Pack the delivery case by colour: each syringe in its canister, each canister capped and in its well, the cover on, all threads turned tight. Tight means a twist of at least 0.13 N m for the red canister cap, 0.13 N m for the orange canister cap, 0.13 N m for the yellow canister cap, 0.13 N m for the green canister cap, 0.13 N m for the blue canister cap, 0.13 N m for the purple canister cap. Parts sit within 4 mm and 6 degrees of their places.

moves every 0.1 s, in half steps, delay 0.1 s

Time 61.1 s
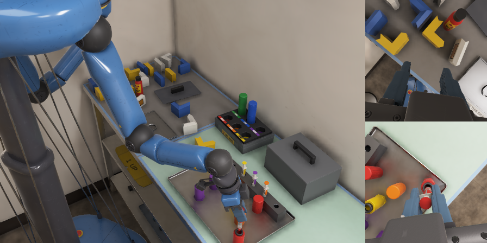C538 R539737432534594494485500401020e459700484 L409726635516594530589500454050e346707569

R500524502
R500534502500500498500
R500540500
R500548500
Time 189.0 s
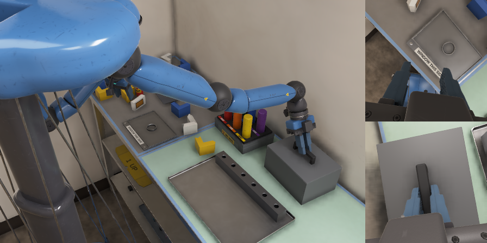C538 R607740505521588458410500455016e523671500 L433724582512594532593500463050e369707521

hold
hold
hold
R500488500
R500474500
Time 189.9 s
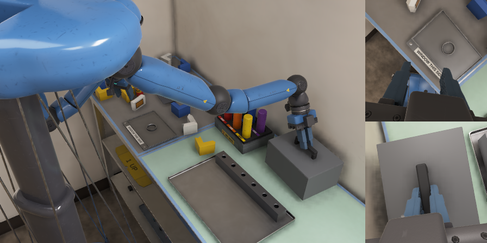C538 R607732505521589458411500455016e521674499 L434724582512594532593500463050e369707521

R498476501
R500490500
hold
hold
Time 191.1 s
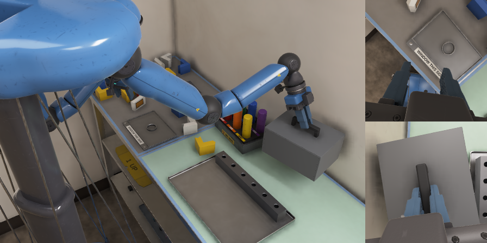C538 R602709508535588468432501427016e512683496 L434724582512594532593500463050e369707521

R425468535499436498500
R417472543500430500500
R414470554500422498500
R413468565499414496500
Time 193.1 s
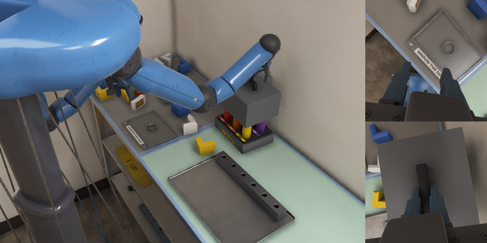C538 R561706577479588543588498547016e510680509 L434724582512594532593500463050e369707521

R499564498
R499550498498500501500
R499530498
R499508498
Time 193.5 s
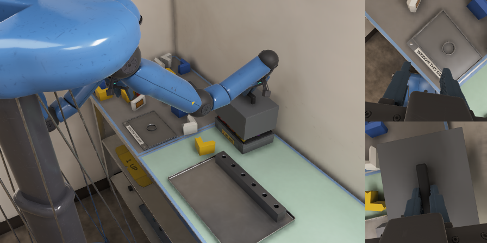C538 R560720576479588542589499546016e508682507 L433724582512594532593500463050e369707521

hold
R499492498
hold
R498496500502500500500
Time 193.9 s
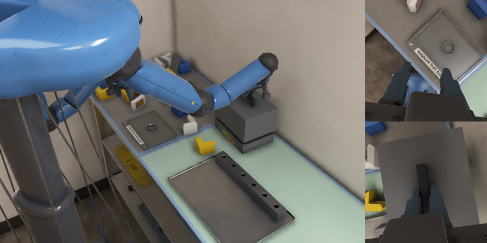C538 R560723576478588541589500546016e508682507 L433724582512594532593500463050e369707521

R498504500
R499512498
R499514498
R499510498
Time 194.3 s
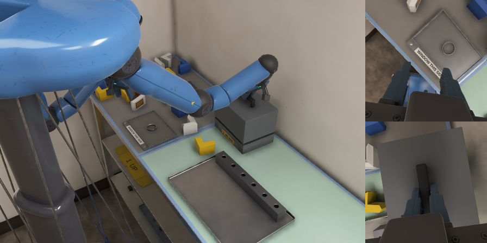C538 R560725577478588542589500546016e507683507 L433724582512594532593500463050e369707521

R499502498
hold
hold
R498500500500500500528
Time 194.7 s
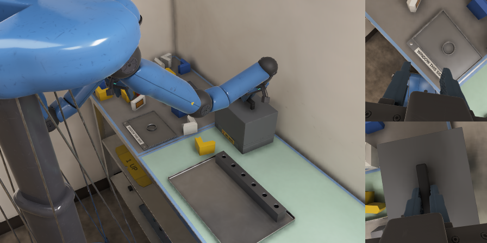C538 R560727577478588542589500546016e507683507 L433724582512594532593500463050e369707521

hold
hold
hold
hold
hold
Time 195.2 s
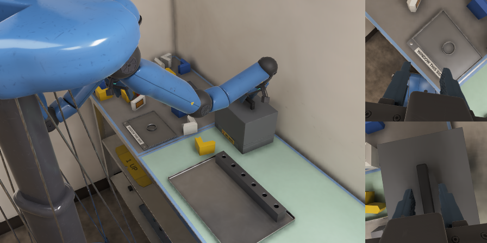C538 R560727577478588542589500546044e507683507 L433724582512594532593500463050e369707521

R500498498
R501490496
R502480492
R505462489
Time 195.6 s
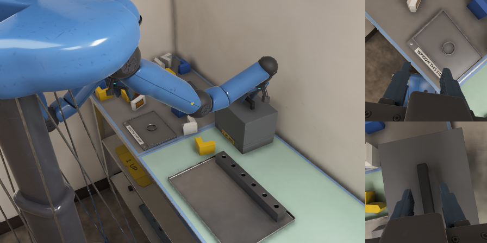C538 R560726576478588542589500546044e507683507 L433724582512594532593500463050e369707521

R508444484
R509436482
R509438482
R508450485
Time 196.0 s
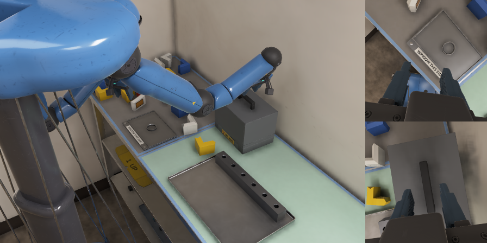C538 R562714573478588542589500546044e509682506 L433724582512594532593500463050e369707521

R504466491
R501482494
hold
hold
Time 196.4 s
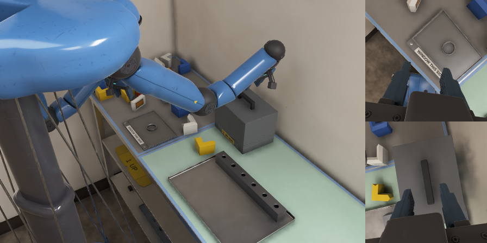C538 R563708571478588542589500546044e511680506 L433724582512594532593500463050e369707521

hold
hold
R500500500
hold
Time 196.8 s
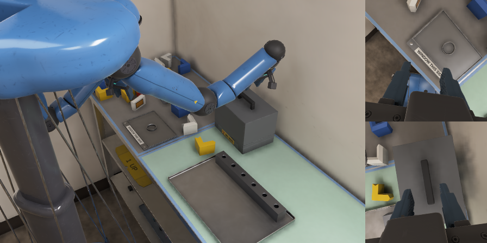C538 R563708571478588542589500546044e511680506 L433724582512594532593500463050e369707521

R500500500
hold
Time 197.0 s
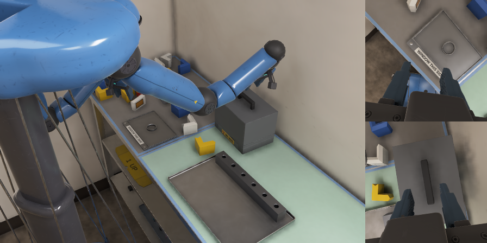C538 R563708571478588542589500546044e511680506 L433724582512594532593500463050e369707521

hold
hold
hold
hold
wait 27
done
